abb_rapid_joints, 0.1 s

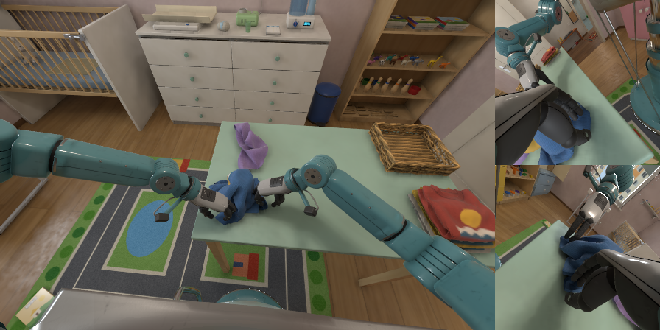R joints 38 24 -52 96 58 -65 -33, 423 -35 811, 0 0 -100, 19 98 0, 24, tips 15 28 124, 21 67 125, 4 66 125. L joints 87 44 -123 109 88 -21 -30, 365 118 810, 0 0 -100, -6 100 0, 30, tips 15 -24 124, 21 -69 125, 4 -69 125. Torso joints 326. Base. Camera 136 6 1375, 61 5 -79, 9 -100 0
T_ROB_R: MoveAbsJ [38.1,23.9,-52.1,95.7,58.3,-65.4,-32.5], vmax, fine, tool0;
T_ROB_R: g_MoveTo 24.0;
T_ROB_R: Set_thumb [14.9,27.5,124.0];
T_ROB_R: Set_index [21.2,66.6,125.2];
T_ROB_R: Set_middle [3.9,66.4,125.3];
T_ROB_L: MoveAbsJ [86.6,43.9,-122.9,109.0,88.4,-20.9,-29.8], vmax, fine, tool0;
T_ROB_L: g_MoveTo 29.8;
T_ROB_L: Set_thumb [15.2,-24.4,124.2];
T_ROB_L: Set_index [21.2,-69.1,125.2];
T_ROB_L: Set_middle [4.4,-69.3,125.5];
Set_torso [326.2];
Set_base [0.0,0.0,0.0];

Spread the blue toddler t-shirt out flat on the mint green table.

T_ROB_R: MoveAbsJ [37.9,23.7,-52.3,94.6,58.6,-64.7,-33.8], vmax, fine, tool0;
T_ROB_R: g_MoveTo 24.1;
T_ROB_R: Set_thumb [14.7,27.3,124.0];
T_ROB_R: Set_index [21.1,66.3,125.4];
T_ROB_R: Set_middle [3.9,66.6,125.4];
T_ROB_L: MoveAbsJ [85.6,43.4,-122.8,108.0,88.5,-20.4,-30.5], vmax, fine, tool0;
T_ROB_L: g_MoveTo 29.9;
T_ROB_L: Set_thumb [15.2,-24.1,123.9];
T_ROB_L: Set_index [21.2,-69.3,125.2];
